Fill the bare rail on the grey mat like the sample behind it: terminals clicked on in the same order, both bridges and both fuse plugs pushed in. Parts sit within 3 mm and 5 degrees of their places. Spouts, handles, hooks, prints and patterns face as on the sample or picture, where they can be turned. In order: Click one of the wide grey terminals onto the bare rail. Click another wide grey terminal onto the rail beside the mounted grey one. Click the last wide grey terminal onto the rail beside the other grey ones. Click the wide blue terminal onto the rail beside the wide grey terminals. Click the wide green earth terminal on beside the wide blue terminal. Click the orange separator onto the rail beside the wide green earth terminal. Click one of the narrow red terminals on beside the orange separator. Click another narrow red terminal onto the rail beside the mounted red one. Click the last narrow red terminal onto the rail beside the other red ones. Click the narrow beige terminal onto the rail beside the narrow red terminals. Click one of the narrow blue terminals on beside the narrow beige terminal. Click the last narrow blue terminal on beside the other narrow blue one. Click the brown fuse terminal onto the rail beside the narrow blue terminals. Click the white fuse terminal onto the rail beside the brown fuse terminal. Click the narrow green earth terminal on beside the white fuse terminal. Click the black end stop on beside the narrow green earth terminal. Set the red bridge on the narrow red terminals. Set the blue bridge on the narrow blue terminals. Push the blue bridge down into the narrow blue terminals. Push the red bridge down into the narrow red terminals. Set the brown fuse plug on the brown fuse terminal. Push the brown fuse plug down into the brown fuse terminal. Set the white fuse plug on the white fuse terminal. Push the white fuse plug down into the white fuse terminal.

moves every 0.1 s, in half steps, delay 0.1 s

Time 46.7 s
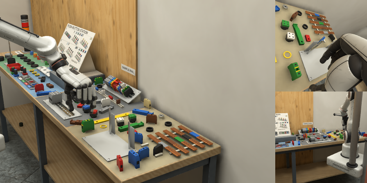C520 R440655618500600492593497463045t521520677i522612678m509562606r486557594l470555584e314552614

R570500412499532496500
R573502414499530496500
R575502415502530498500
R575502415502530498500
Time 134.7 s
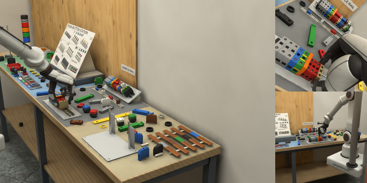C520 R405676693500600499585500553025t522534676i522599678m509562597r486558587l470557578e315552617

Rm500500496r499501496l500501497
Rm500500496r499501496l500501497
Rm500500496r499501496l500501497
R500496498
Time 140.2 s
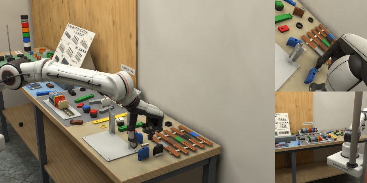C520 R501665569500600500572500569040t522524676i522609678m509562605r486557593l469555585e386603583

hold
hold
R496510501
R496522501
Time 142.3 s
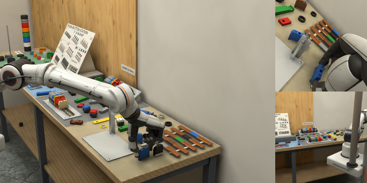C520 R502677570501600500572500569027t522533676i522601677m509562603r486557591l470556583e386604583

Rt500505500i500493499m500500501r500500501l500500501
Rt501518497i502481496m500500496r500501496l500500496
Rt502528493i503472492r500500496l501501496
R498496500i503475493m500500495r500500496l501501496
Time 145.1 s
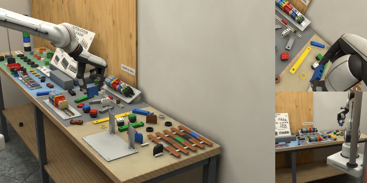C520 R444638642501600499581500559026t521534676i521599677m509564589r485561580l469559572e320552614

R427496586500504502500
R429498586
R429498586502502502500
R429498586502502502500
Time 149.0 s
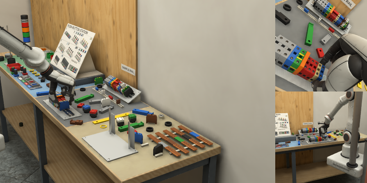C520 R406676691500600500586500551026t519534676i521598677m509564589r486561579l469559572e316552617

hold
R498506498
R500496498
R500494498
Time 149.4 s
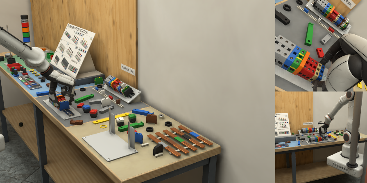C520 R406676691499600500586501551026t519534676i521599677m509564589r486561579l469559572e315552617

R498492498
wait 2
R498496500t502519496i503480495
Rt501507499i501493499
R498482500t500499500i500501500
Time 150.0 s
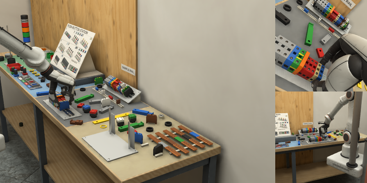C520 R406675691499600500586501551027t519534676i521599678m509564589r486561579l469559572e315552617

R500462500t500499500i500501500
R500434500500502500500t500498500i500501500
R501418496498506500500t500495500i500504500m500499503r500499502l500499502
R510404490496510499500t501491500i500508500m500498509r500498506l501498505
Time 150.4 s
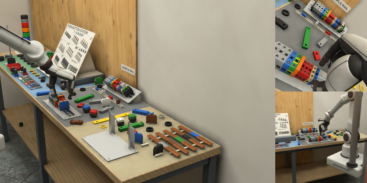C520 R406663690499600500587501549030t519532676i521602678m509564589r486561580l469559572e309552612

R522402481494514501500m500497511r500495507l502496506
R541414464494516501500t502495500i501505500m500498510r500498508l501498507
R560434449494518501500m500500508
R572460436494520499500t501499501r500500506l500500505
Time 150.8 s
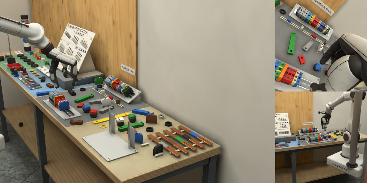C520 R414645683499600497592502538039t521524676i521609678m509561602r486558589l469556580e306552610

R578478429492520500500r500500503l501499503
R580494426492522500500r500500503l501500503
R584498426491524498500r500500502
R584502426491524498500m499500501
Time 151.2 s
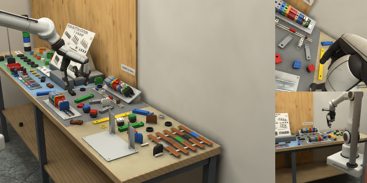C520 R430643668498600492597504523041t522524677i522609678m509562605r486557593l470556584e312552614

R582502426491524498500l500500501
R581502424489524498500m500500501
R581500424489526498500
R582502426489526496500
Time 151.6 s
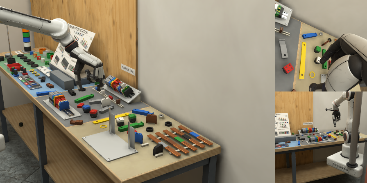C520 R447643652495599488600506505041t521524677i522609678m509562606r486557594l470556585e324553619

R582502426491524496500
R581502424491524498500
R581500424491526498500
R582502426489524496500
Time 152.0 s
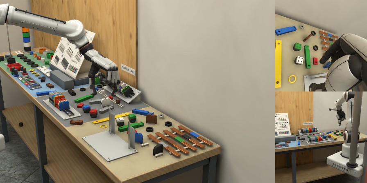C520 R465643636493598484599505486041t521524677i522609678m509562606r486557594l470556585e338556621

R582502426489524496500
R582502426491522498500
R582504426491522498500
R579514425491520498500
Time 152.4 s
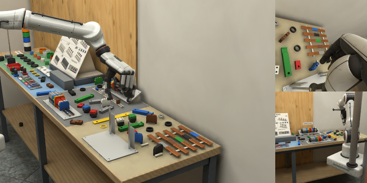C520 R482643620490597480595504469041t521524677i522609678m509562606r486557594l470556585e355564622

R574526428491520498500
R564548438493518497500
R549568452493516497500
R528572471495512497500
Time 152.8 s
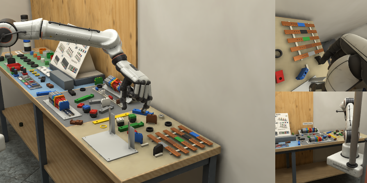C520 R496654606486596477589502455041t521524677i522609678m509562606r486557594l470556585e371575621

R511566485495508497500
R501548494
R498534498497502497500
R498514498
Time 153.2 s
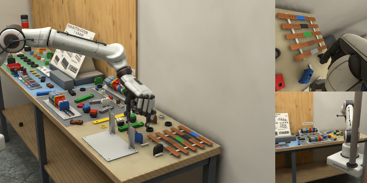C520 R497663605486596476588501453041t521524677i522609678m509562606r486557594l470556585e374578621

hold
hold
R498498500
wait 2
R496498501
hold
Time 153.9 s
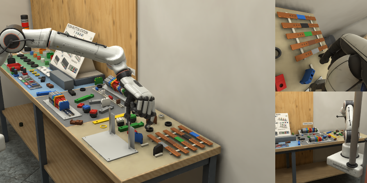C520 R497664605487596475588500453041t521524677i522609678m509562606r486557594l470556585e374578621

R496496501
hold
hold
hold
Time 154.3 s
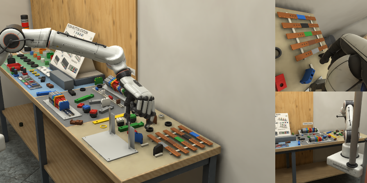C520 R497664605487596475588500453041t521524677i522609678m509562606r486557594l470556585e374578621

R497508497
R495520495500498500500
R495530495
R495530495500498500500
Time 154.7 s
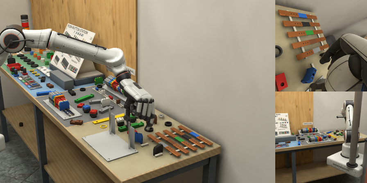C520 R497668604487596475589500454041t521524677i522609678m509562606r486557594l470556585e375578621

R497530495
R495530495
R495526497
R495516497
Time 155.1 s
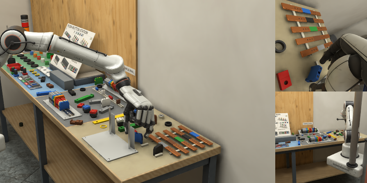C520 R496675603487596475589500454041t521524677i522609678m509562606r486557594l470556585e376580621

R498508498
hold
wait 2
Rt500507500i500496501
hold
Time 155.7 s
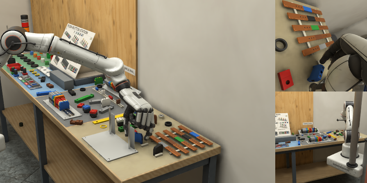C520 R496676603487596475589500454040t521524677i522609678m509562606r486557594l470556585e376580621

Ri500495500
Rt500505500i500494500
Rt500505500i500493500
Rt500505500
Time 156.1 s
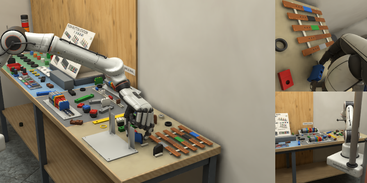C520 R496676603487596475589500454029t521531677i522603678m509562606r486557594l470556585e376580621

Rt500501499i500498499
Rt501510498i501489498m500500498r500500498l501500498
Rt501520495i502479495m500499495r500500496l501500496
Rt502529492i503472492r500500496
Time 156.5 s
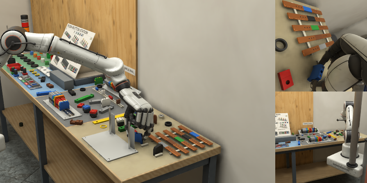C520 R496676603487596475589500454026t521533677i522600678m509562605r486557593l470556584e376580621

R498488500m500500495r500500496l501501496
R498474500m500500495r500500496l501501496
R497450505r500500496
R494428512500498500500m500500496r500501496l500501497
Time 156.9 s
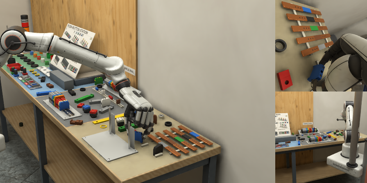C520 R496673603487596475589500454024t521534676i521599678m509561598r486557587l470557578e375578621

R488414527502494500500m500500496r500501496l500501497
R476416547500488500500
R461428564500482500500m500500496r500501496l500501497
R448448578500480502500
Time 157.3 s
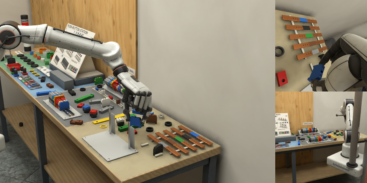C520 R493656611489596474592499460024t521534676i521599678m509561593r486558583l470558575e366571622

R441466583500478502500i504473493m500501497r499501497l500501498
R438482588500476502500m500502498r499502498
R437490590500476502500
R434496587500474502500
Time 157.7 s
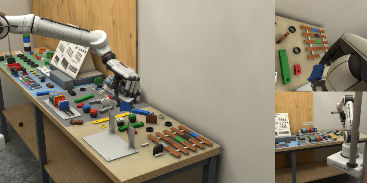C520 R481650629494596473597500477025t521535676i521599678m509563590r486559580l469559573e353563625

R429498584502472502500
R424500581502472502500
R423498577502472502500
R418498574500472502500
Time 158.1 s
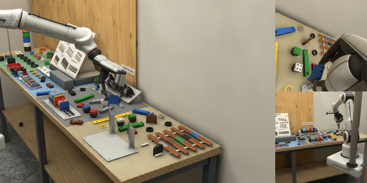C520 R466650647499596471600500497025t521535676i521599678m509563589r486560580l469559573e340557626

R415498569500472502500
R410500566502470502500
R407500560502472502500
R406498554503472503500
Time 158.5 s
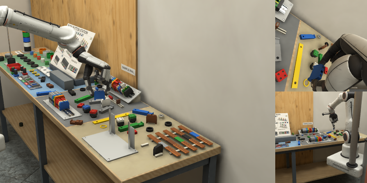C520 R449650662506596472598499519025t521535676i521599678m509563589r486560580l469559573e326553622

R403500553501474504500
R403504551501476504500
R404512548503476503500
R406522548503478503500
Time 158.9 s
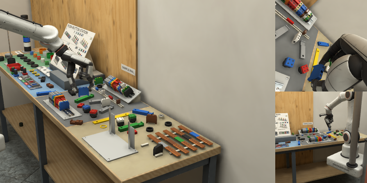C520 R428650674511596473593500538025t521535676i521599678m509563589r486560580l469559573e314552616

R414538546501480504500
R425556542501482504500
R446564531500486502500
R468566522500492502500
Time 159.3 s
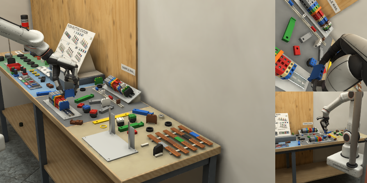C520 R411660684515596475586500551025t521535676i521599678m509563589r486560580l469559573e311552613

R485556514
R491542506503500503500
R495524503
hold
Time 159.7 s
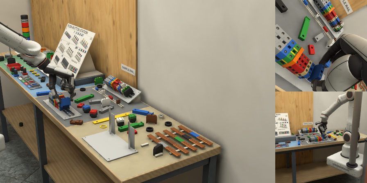C520 R408670686514596475585501553025t521535676i521599678m509563589r486560580l469559573e315552617

hold
hold
hold
hold
R503500497
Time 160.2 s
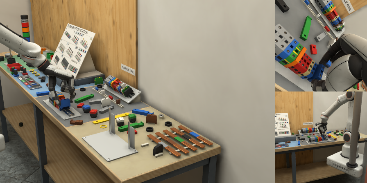C520 R408671687514596476585501553025t521535676i521599678m509563589r486560580l469559573e315552617

hold
hold
hold
R498502500
R495506503502500500500
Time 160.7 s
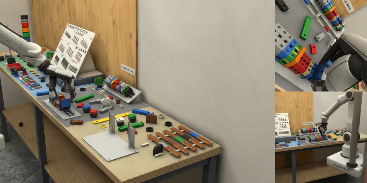C520 R408671686514596476585501553025t521535676i521599678m509563589r486560580l469559573e315552617

R495510503504500499500
R497512503
R498512502
R498510502
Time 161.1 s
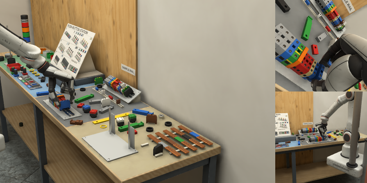C520 R408674687515596477585500553025t521535676i521599678m509563589r486560580l469559573e316552618

R498512502
R498514500t501527493i504472492m500501499r500502499
R498516500
R498522498
